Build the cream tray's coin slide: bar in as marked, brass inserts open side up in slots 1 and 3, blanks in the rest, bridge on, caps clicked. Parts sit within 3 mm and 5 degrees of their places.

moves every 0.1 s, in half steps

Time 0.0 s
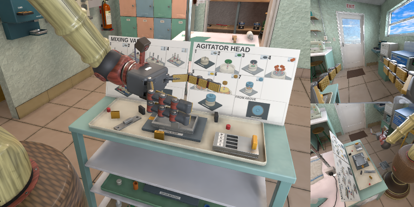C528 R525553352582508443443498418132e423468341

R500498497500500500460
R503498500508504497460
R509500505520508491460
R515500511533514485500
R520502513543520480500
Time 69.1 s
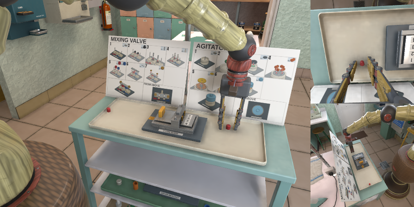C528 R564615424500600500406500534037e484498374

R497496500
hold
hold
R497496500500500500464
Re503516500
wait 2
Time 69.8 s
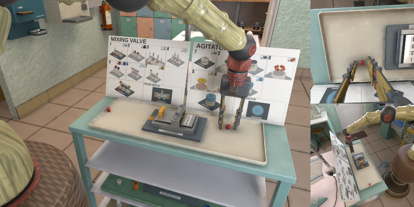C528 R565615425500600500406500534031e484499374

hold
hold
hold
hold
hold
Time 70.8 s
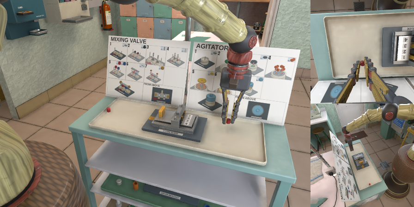C528 R563607425500600500406500534013e483495374

R457410514
R437420523
R419444531
R409466535
R406482536
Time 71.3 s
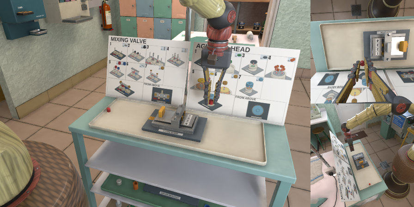C528 R546592432501600500406501534013e470482373

R411492534501498501500
R420498529
R432502526
R441504522
R452506519
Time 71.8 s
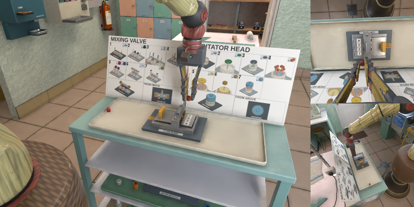C528 R528593439501600500406500534013e460477373

R464508513
R475510506
R487508502
hold
hold
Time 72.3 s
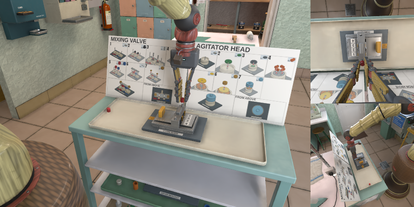C528 R523596441500600500406500534013e458477374

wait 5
R499496499
hold
hold
hold
hold
R500498497
hold
hold
hold
R497502497500502500500
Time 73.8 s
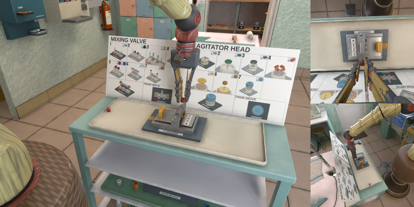C528 R524596441500600500406500534013e458477374

R497510494
R497516494
R499514499
R499514499
R499516499
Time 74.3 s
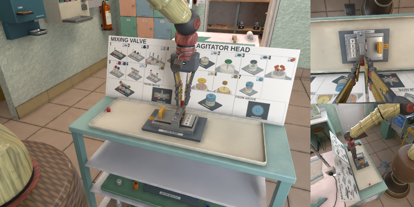C528 R524599440500600500406500535013e459479375

Re504528504
R499502499
hold
hold
hold
hold
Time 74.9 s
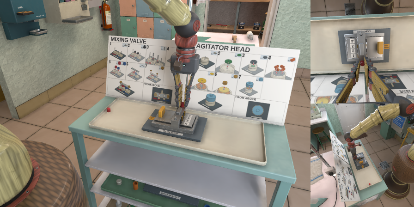C528 R524600440500600500406500535013e459480375

Re504516504
hold
hold
R497500497500500500523
R497498497
hold
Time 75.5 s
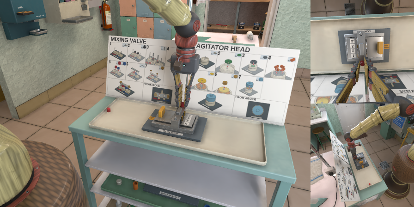C528 R524600440500600500406500535013e458481375

R497496497
hold
R499488499
R493470499501504501500
R482452502501510501500
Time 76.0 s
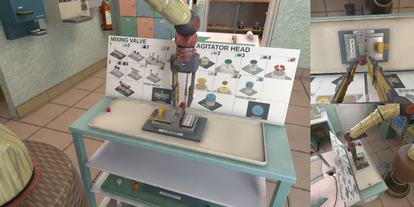C528 R523599440499600500406499535037e458479374

R451448509500530503500
R417460515500548506500
R397476522500558508500
R396486523499560510500
R397494522499560510500
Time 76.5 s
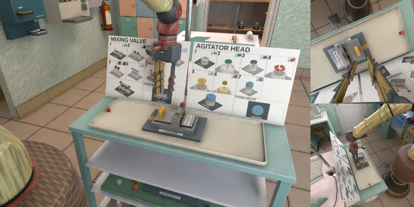C528 R504590445495600502428495569037e448472371

R399496520499560510500
R397498522500562511500
R397496522498562511500
R399498520496560513500
R399498520496560513500
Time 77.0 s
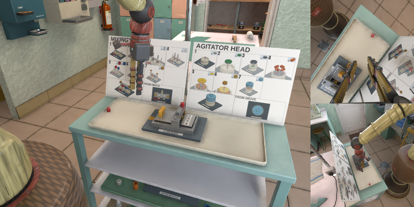C528 R478590450489599504474493596037e438468370

R399504520496560513500
R400512522495560511500
R406532519493556513500
R416550517495550511500
R441562510496536510500
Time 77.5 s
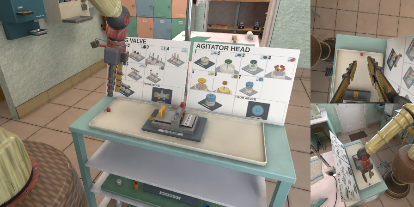C528 R453596456482598506524498597037e432468372

R465562505497522506500
R484552502500510503500
R496536499501504501500
R500516497
hold
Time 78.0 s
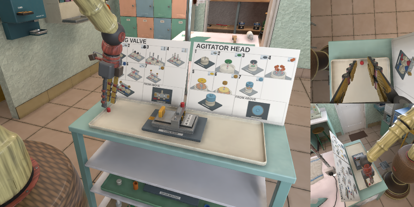C528 R448608457480598507535500594037e432473377

R500498497
hold
hold
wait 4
R503496497
hold
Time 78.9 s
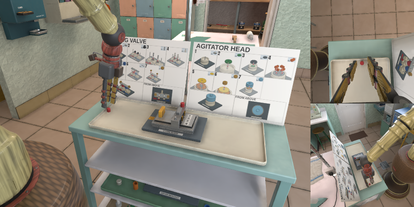C528 R448608457480598507535500594037e433473377

R503496497
hold
hold
R498508496
R498520496
R498526496
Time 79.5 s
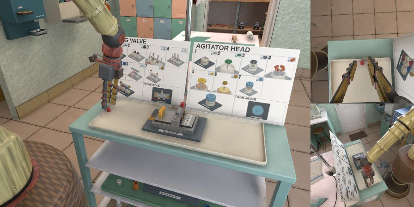C528 R448611457480598507535500594037e433474378

R500520497
R498510496
R498502496
hold
hold
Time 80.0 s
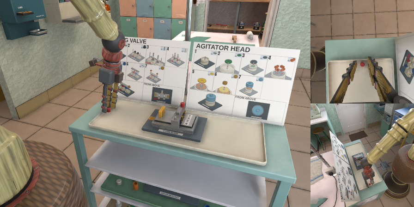C528 R448614456480598507535500594037e433475379

R501498499500500500464
Re497522489
hold
Re497516492
hold
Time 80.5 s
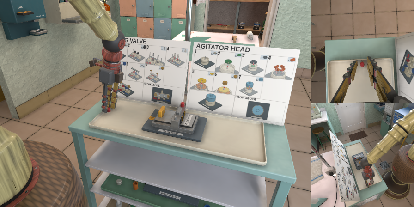C528 R448614457481598507535500594030e433477378

hold
hold
hold
hold
hold
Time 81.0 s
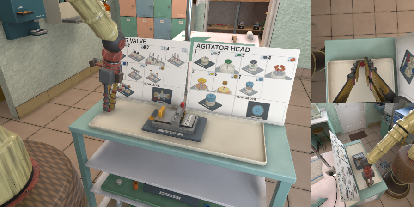C528 R448614457481598507535500594015e433477378

R500492497
R501472496500498500500
R505446494500496500500
R517420488501490499500
R530406479500480497500
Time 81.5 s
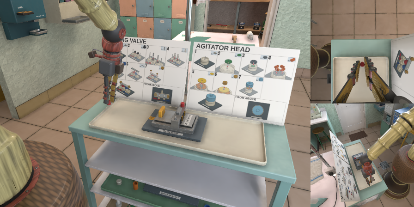C528 R450602455481598507530499595015e432473373

R551412466500466497500
R571430457500454494500
R583458449500446494500
R589478446498440493500
R589492443497438494500
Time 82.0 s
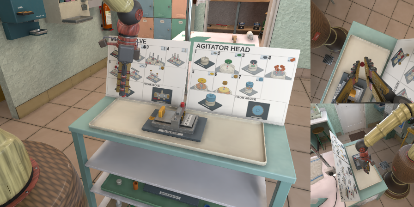C528 R469590444484599500486498599015e434467367

R590496445496438496500
R590498445497440497500
R589500443497440497500
R590498442497438497500
R589498443496438499500
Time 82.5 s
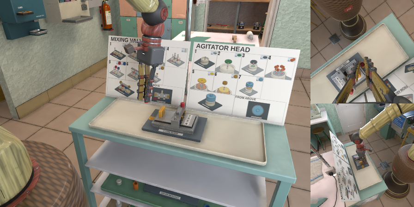C528 R492590431488599491438500578015e442467367

R586498446496442502500
R579502451496446502500
R571502457496452502500
R561504461496458502500
R550508467496466502500
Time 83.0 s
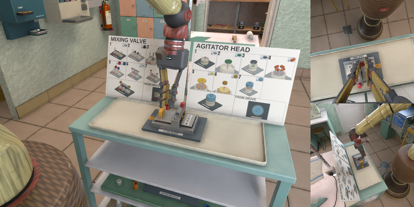C528 R510591420491598483411500545015e451469368

R540510475497472500500
R525512482497480500500
R515510490499488501500
R505506494
hold
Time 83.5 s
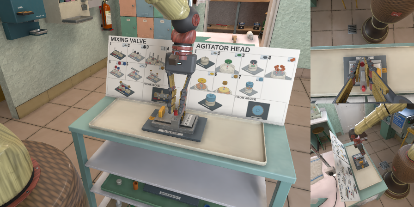C528 R515594417492598481406499534015e455472369

Re494522495
Re494522495
hold
hold
hold
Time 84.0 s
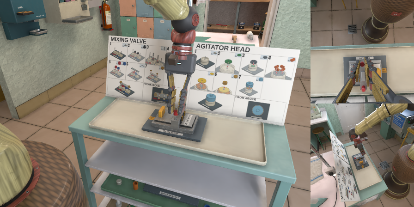C528 R515594417492598481406499534015e454473368

hold
hold
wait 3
R496498499
hold
hold
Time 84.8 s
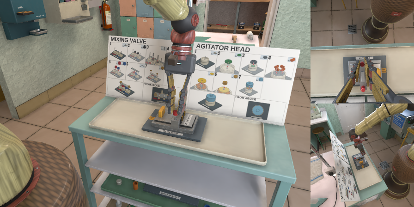C528 R515594417492598481406499534015e454473368

hold
R499504501500500497500
R499510501
R497516500
R499514499
R499516499
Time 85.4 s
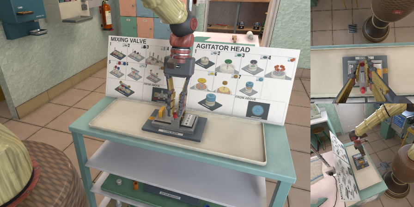C528 R515597417493598480406500534015e454475369

R499516499
R499510499
hold
hold
hold
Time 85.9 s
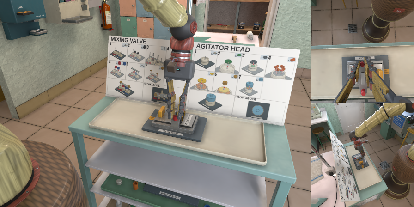C528 R515599417493598481406500534015e455476369

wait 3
R496500499500500500510
R496500499500500500509
hold
hold
R499494499
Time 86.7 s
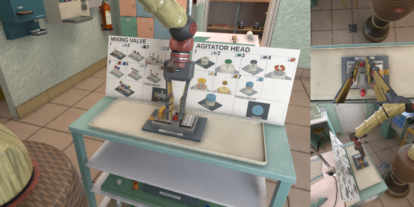C528 R515600417493598480406500534025e455476370

hold
R500490497
R499482499
R497478500513500495500
R496482502534500488500
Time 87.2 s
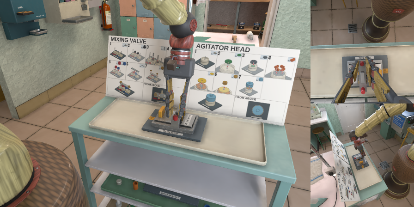C528 R515597418494598483406500534024e453474368

R494488500538500486500
R496490499522500491500
hold
hold
Re500510497
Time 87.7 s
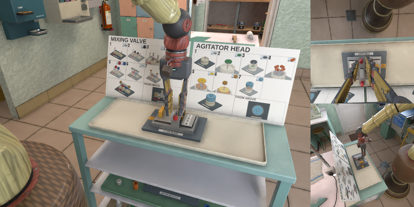C528 R514596418501600500406501534024e448470360

R498496496
hold
hold
hold
hold
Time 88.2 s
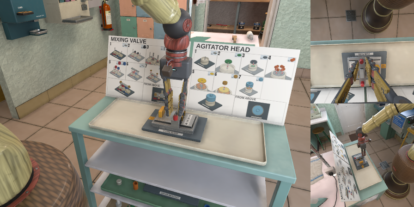C528 R514596418501600500406501534024e447471360

R500498500
hold
hold
hold
R499498499501500501476
hold
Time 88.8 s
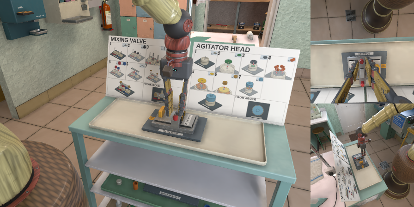C528 R515596418500600500406500534024e447471360

hold
hold
hold
hold
hold
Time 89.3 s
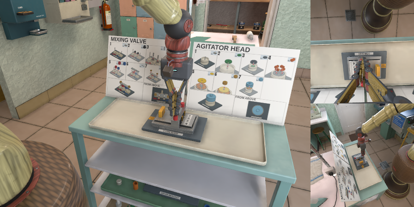C528 R515596418500600500406500534000e447471360

hold
R499500499
R499504499
R499510499
R499514499
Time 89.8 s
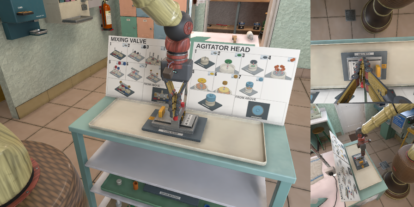C528 R515598418500600500406500534000e448471360

R499518499
R497526497
R497536497
R497546497
R497552497
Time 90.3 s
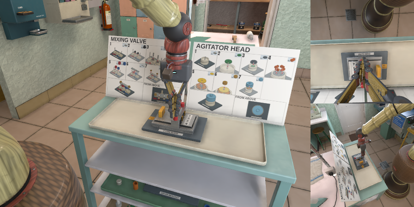C528 R515598418501600500406501534000e449472361

hold
R497552497
hold
hold
R497532497
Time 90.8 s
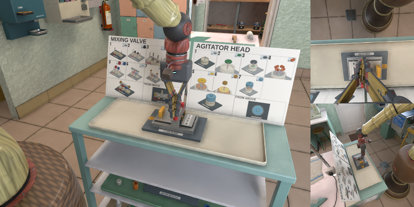C528 R515598418501600500406501534000e449472362

R497510500
R502488513
R508470529
R516468548
R522478562501500499500
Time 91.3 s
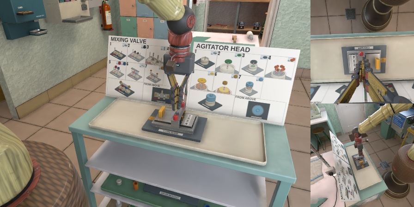C528 R517594426500600500406500534000e450472363

R524494571
R526500574
R522510559
R514516541
R505520518
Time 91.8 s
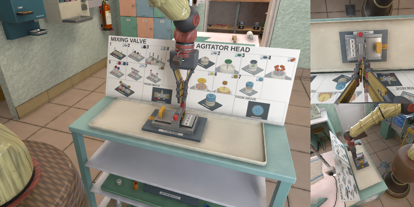C528 R523597441500600500406500534000e457477374

R500522503
R497524497
R497532497
R497542497
R497550497
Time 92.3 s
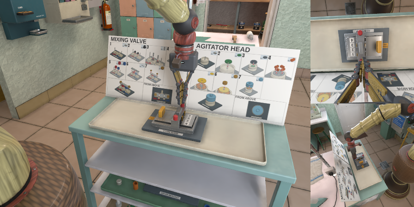C528 R523598441501600501406501534000e459479376

R497552497
hold
hold
R498528496500500503540
R497502494501500501540
R493466488506498497540
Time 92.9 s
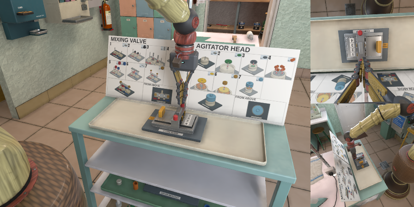C528 R523598441501600500406501534000e459479376

R485430478512498490540
R475418460519500482540
R466432446523500475540e419438416
R464458445525500474540
R469468451527500474540
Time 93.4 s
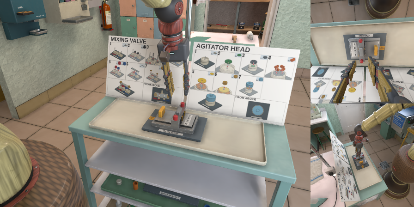C528 R517584432517597517407510535046e441465357

R472478454526500475534
R473476456523500475500
R475478460519500480500
R478482465518500484500
R485486475514500488500
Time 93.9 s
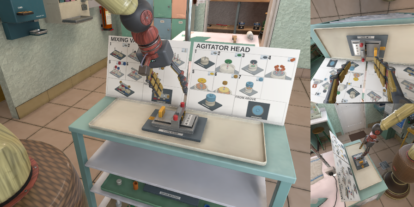C528 R511579422536586536410521538080e421462338

R490490482508500491500
R495494490
hold
hold
hold
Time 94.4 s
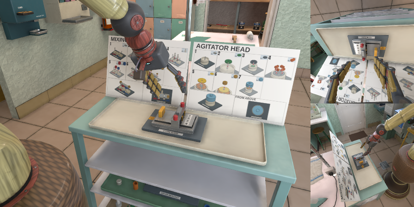C528 R510578420539584539411524539080e418462335

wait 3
R500496497
hold
R498496496
hold
hold
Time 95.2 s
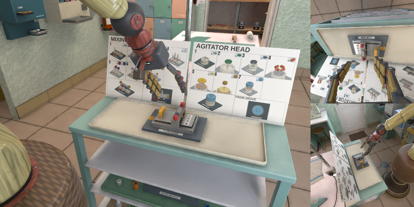C528 R509578419539584539411524539080e417462334

hold
hold
hold
hold
hold
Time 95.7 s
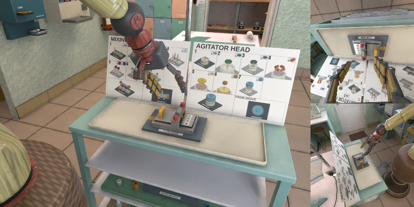C528 R510578419539584539411524539080e417462334

hold
hold
hold
hold
hold
